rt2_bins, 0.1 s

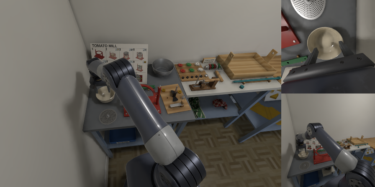R 638 266 88, 0 0 -100, 9 100 0, 72. Base. Head -12 51. Camera 16 138 777, 61 -13 -78, -21 -98 0

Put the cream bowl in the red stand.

0 128 126 125 128 128 128 88 128 128 128 128 128
